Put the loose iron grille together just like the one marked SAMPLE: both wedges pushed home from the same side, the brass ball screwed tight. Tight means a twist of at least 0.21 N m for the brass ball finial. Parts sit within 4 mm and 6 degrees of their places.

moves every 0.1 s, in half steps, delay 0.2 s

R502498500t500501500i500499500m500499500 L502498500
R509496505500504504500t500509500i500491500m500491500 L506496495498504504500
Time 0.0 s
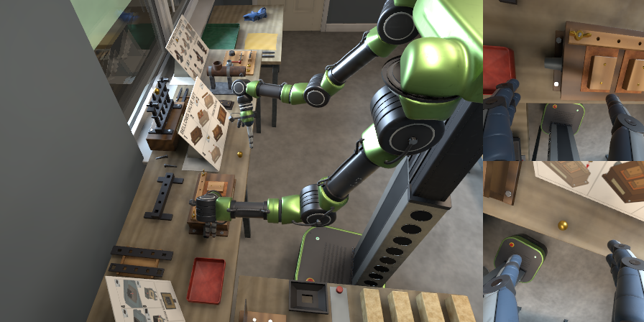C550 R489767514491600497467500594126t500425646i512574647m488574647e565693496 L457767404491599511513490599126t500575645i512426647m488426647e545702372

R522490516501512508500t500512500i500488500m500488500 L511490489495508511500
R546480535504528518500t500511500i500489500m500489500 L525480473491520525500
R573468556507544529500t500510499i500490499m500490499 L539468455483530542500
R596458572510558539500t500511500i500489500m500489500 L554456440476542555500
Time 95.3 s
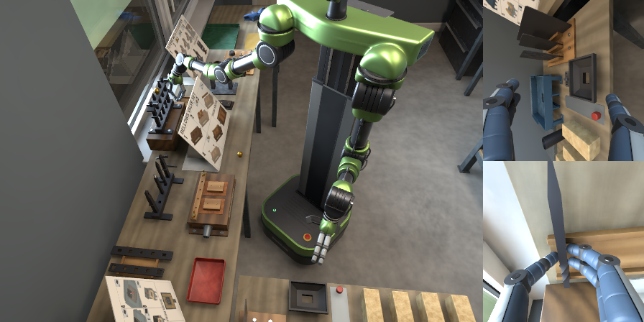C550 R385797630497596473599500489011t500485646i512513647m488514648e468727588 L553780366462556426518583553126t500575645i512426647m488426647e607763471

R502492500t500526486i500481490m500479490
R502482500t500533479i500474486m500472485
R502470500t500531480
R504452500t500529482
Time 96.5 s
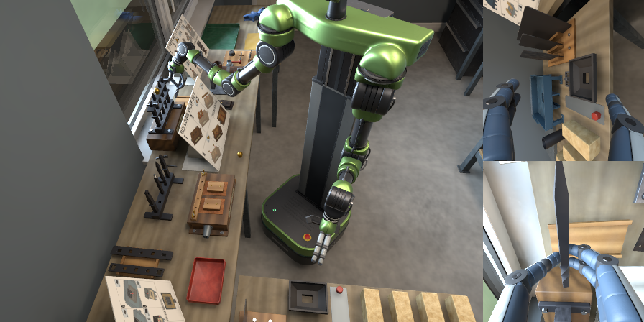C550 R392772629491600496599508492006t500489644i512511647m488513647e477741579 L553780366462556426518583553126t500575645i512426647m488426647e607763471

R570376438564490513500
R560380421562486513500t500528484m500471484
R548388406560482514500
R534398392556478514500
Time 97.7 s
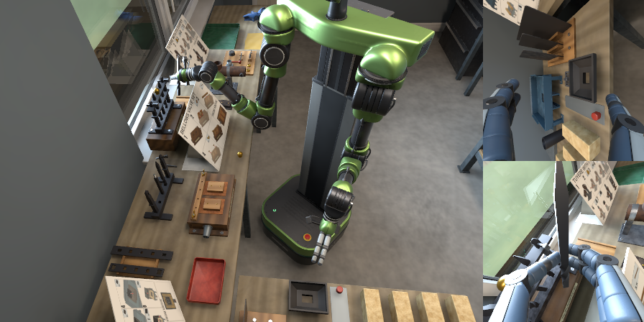C550 R407727577447552568585527545006t500489644i512511647m488513647e510763541 L553780366462556426518583553126t500575645i512426647m488426647e607763471

R499482349512470535500
R501484349507468531500
R503486349503466526500
R506490350498464520500
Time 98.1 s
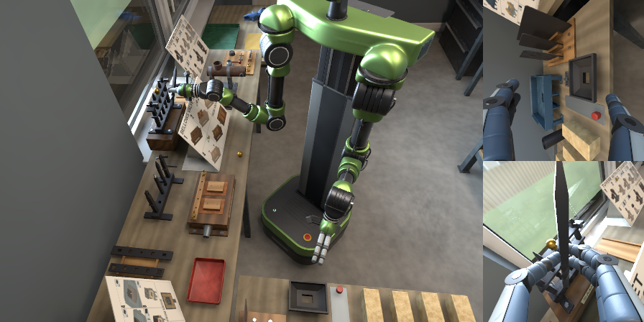C550 R406723550428531562569537562006t500489644i512511647m488513647e525764538 L553780366462556426518583553126t500575645i512426647m488426647e607763471

R508492350493464513500
R510496350493464507500t500527484i500472484
R514498350494464503500
R520500351498464498500
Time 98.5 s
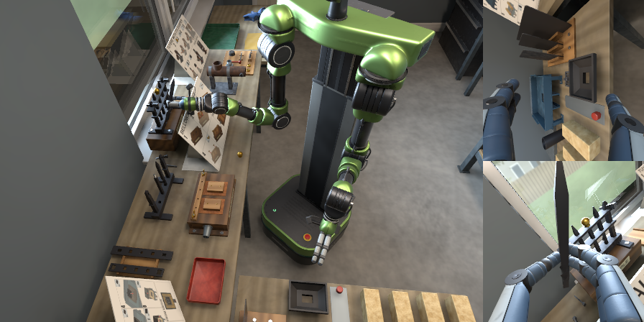C550 R407721523413523545550544574006t500489644i512511647m488513647e530764540 L553780366462556426518583553126t500575645i512426647m488426647e607763471

R524504352504466496500
R530510354511466493500
R532520356519466490500
R533536360525468487500
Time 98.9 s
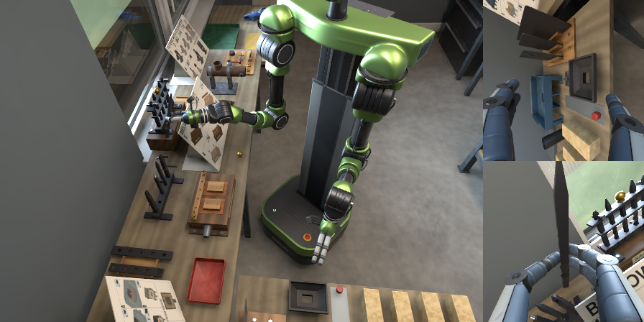C550 R410722496406523526534544583006t500489644i512511647m488513647e527764540 L553780366462556426518583553126t500575645i512426647m488426647e607763471

R528554366529474489500t500527485m500470483
R516574373531482491500
R503590381531492493500
R488602391529498493500
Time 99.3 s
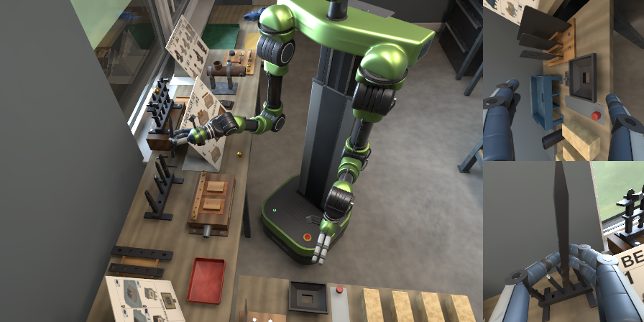C550 R416729471404526513521528594006t500489644i512511647m488512647e522764536 L553780366462556426518583553126t500575645i512426647m488426647e607763471

R475608402527500493500
R464606413523502493500
R462600426519502494500
R463588438516500496500
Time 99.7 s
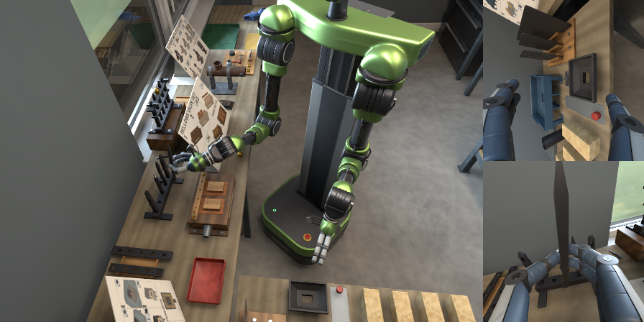C550 R413747451405526517520510597006t500489644i512511647m488512647e517763527 L553780366462556426518583554126t500575645i512426647m488426647e607763471

R466576447512500497500
R472558461508500497500
R479540474506500495500
R488522485504500498500
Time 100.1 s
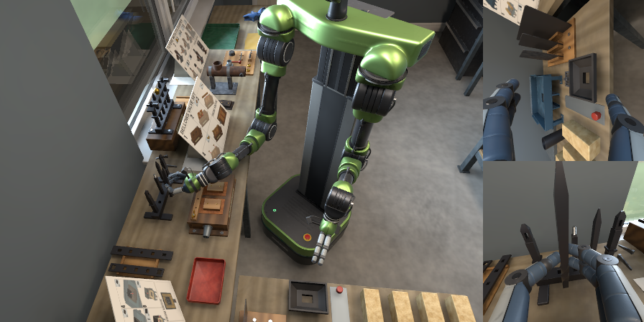C550 R407763440406526521522500598006t500489644i512511647m488512647e511761518 L553780366462556426518583554126t500575645i512426647m488426647e607763471

R493510495
Rt500526486i500472483
hold
hold
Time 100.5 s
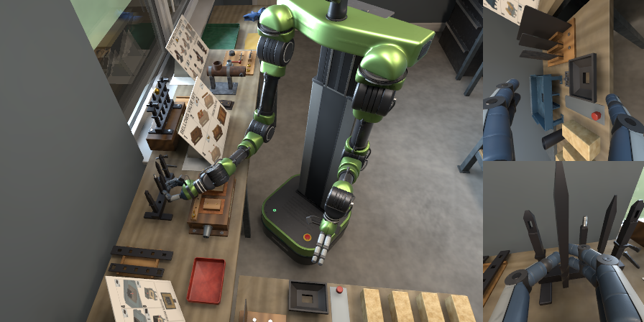C550 R404767437406527522522497598006t500489644i512511647m488512647e508760514 L553780366462556426518583554126t500575645i512426647m488426647e607763471

R502498502
hold
R502498504
hold
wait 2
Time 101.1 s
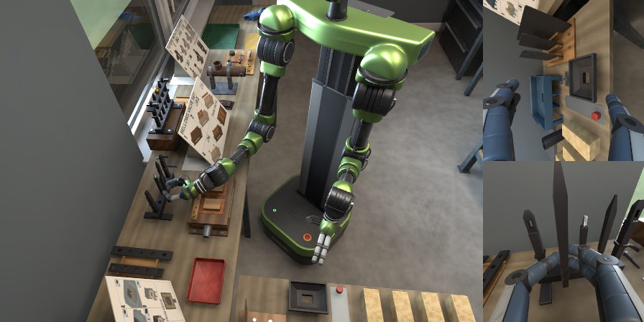C550 R404767437406527522522497598006t500489644i512511646m488512647e508760514 L553780366462556426518583554126t500575645i512426647m488426647e607763471

R496498502
R488498503500500498500
R474496505
R464496506500502496500
R454496507502502496500
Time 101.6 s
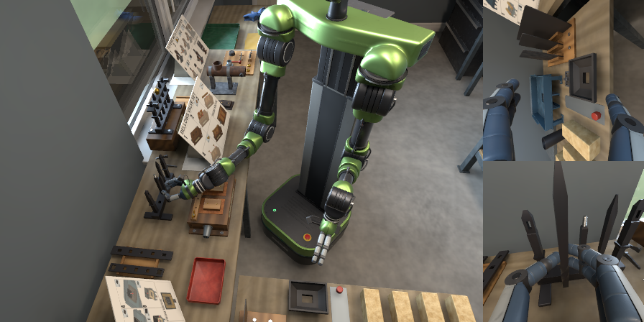C550 R403767438406528522522497598006t500489644i512511646m488512647e508760514 L553780366462556426518583554126t500575645i512426647m488426647e607763471

R451496507502502496500
R456500507
R464500506500502498500
R480508504
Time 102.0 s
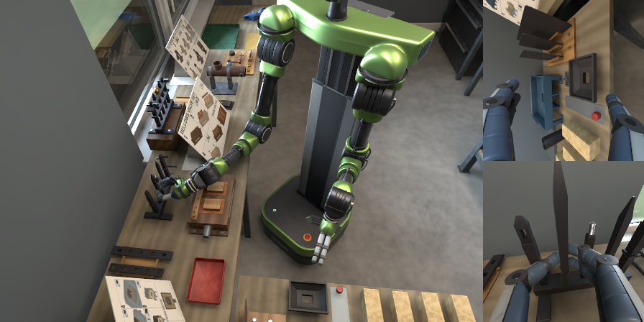C550 R395767439407530523523496597006t500489644i512511646m488512647e504758511 L553780366462556426518583554126t500575645i512426647m488426647e607763471

R490510503500500498500
R498512502
R500512502
R500512502
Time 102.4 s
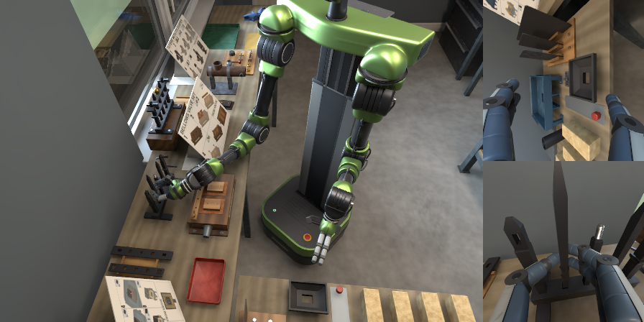C550 R391769439408531524523495597006t500489644i512511646m488512647e501757510 L553780366462556426518583554126t500575645i512426647m488426647e607763471

R500512502
R502508502
R502504502
hold
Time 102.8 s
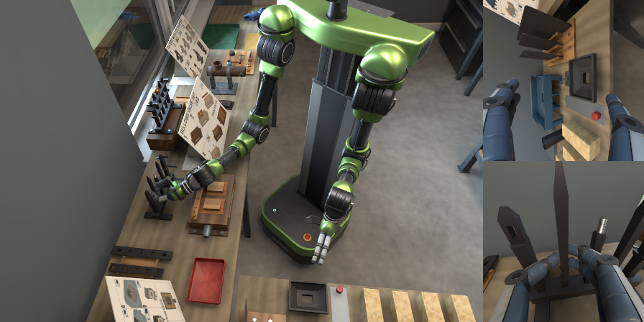C550 R391772439408531523523495597006t500488644i512511646m488512647e501757510 L553780366462556426518583554126t500575645i512426647m488426647e607763471

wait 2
R502502502
R502508502
R502514502
R502518502
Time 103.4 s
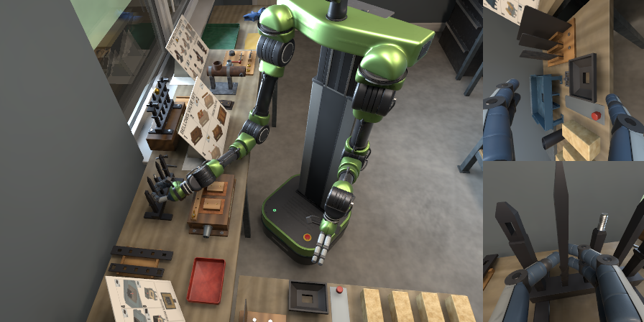C550 R391772439408531523523496597006t500488644i512511646m488512647e501757510 L553780366462556426518583554126t500575645i512426647m488426647e607763471

R500518502
R500514502
R500506502
hold
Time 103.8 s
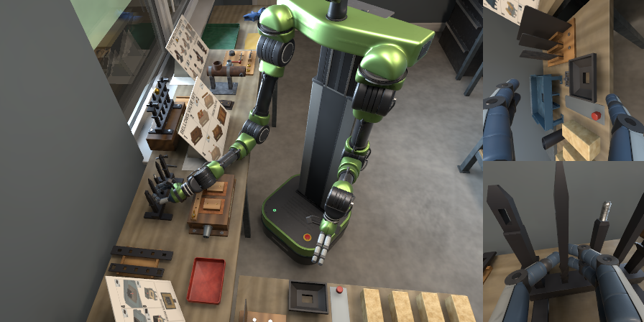C550 R391776439408531523523496597006t500488644i512511646m488512647e501757510 L553780366462556426518583554126t500575645i512426647m488426647e607763471

hold
R502500502t500520491i500478488m500477488
R504500502t500507498i500492497m500492497
Rt500499500i500501500m500501500
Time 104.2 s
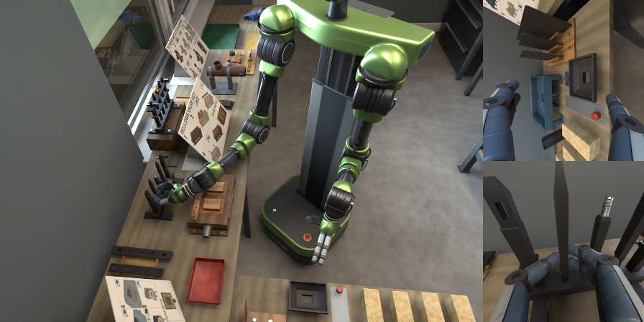C550 R391776439408531523523496597006t500488644i512511646m488512647e501757510 L553780366462556426518583553126t500575645i512426647m488426647e607763471

R504500502t500498499i500502500m500502500
R508500501t500498499i500503500m500503500
R514500498t500497500i500504500m500504500
R528498497t500487501i500513500m500513500
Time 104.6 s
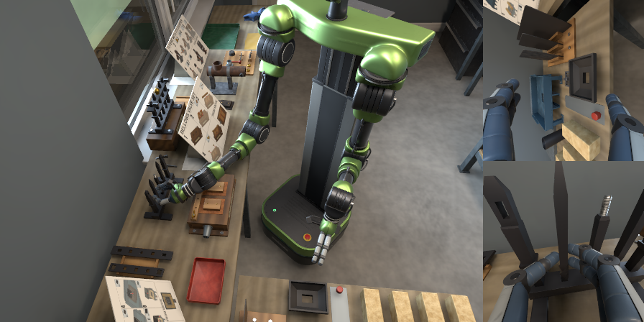C550 R391776439408531523523496597011t500485645i512513647m488514647e502757510 L553780366462556426518583554126t500575645i512426647m488426647e607763471

R544492497t500483501i500517500m500517500
R563480505494502497500
R572464516483502494500m500508499
R569436543466502486500
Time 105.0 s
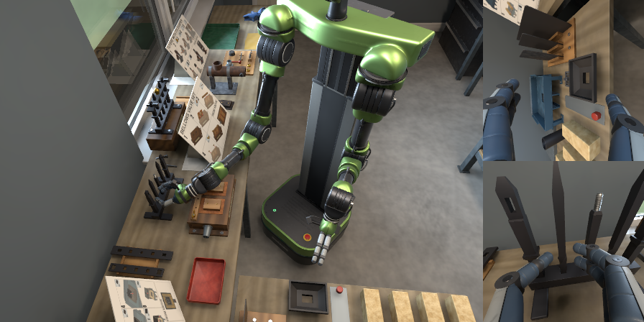C550 R397776438408531523523496597036t500472645i512526647m488526647e504758511 L553780366462556426518583554126t500575645i512426647m488426647e607763471

R558412566453502477500
R538390588442500468500
R521380596440498466500
R495376597448496467500
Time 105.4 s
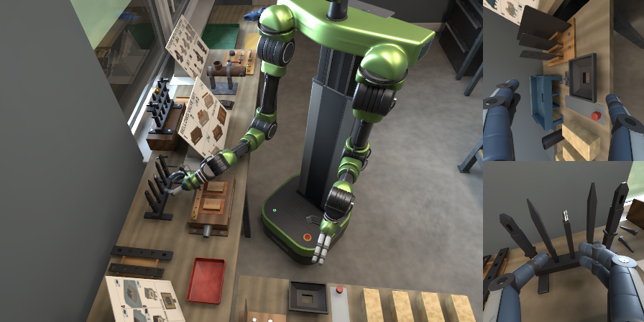C550 R408765446412545516524514596046t500468645i512531647m488531646e511762520 L553780366462556426518583554126t500575645i512426647m488426647e607763471

R468378594460496470500
R435388586479498476500
R410404578494500479500
R389422569506498481500
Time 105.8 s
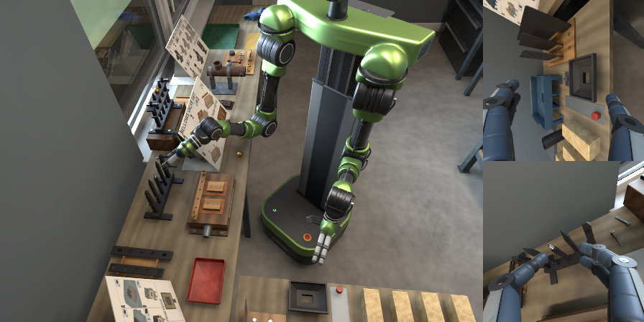C550 R407744462423564498528536589047t500468645i512531647m488531646e511763526 L553780366462556426518583553126t500575645i512426647m488426647e607763471

R378438564510496483500
R383452555512496485500
R401464547510496485500
R429474534507496489500
